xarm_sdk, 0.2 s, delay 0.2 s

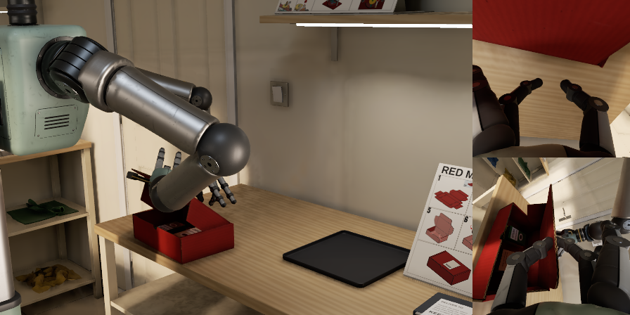R 381 -33 213, 52 84 -19, 37 -2 93, 0, tips 0 -4 142, 23 83 143, 0 10 145, -23 84 143. L 607 69 93, 2 -1 -100, -7 100 -1, 29, tips 0 24 144, 23 -103 129, 0 -22 146, -23 -99 133. Base. Camera -541 -1432 685, 63 74 -24, 76 -65 -3
right.set_servo_cartesian([381.2, -33.2, 213.5, 101.3, -18.7, 144.5])
right.set_gripper_position(0)
right.move_thumb(0.0, -4.3, 142.3)
right.move_index(23.0, 82.9, 143.1)
right.move_middle(0.0, 9.7, 144.6)
right.move_ring(-23.0, 84.0, 143.1)
left.set_servo_cartesian([606.7, 69.4, 92.8, -179.5, 1.3, -176.0])
left.set_gripper_position(193)
left.move_thumb(0.0, 24.4, 144.4)
left.move_index(23.0, -102.6, 129.2)
left.move_middle(0.0, -22.0, 146.3)
left.move_ring(-23.0, -98.9, 132.5)
base.move(0.0, 0.0, 0.0)

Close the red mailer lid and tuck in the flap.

right.set_servo_cartesian([380.9, -34.7, 213.6, 101.4, -18.5, 144.6])
right.move_thumb(0.0, 19.4, 126.4)
right.move_index(23.0, 79.0, 144.9)
right.move_middle(0.0, -29.0, 116.8)
right.move_ring(-23.0, 89.4, 139.3)
left.set_servo_cartesian([597.6, 14.4, 60.1, -181.8, -4.0, -174.0])
left.set_gripper_position(195)
left.move_thumb(0.0, 24.0, 144.4)
left.move_index(23.0, -102.3, 129.4)
left.move_middle(0.0, -22.3, 146.1)
left.move_ring(-23.0, -102.4, 128.9)
base.move(0.0, -0.2, 0.0)
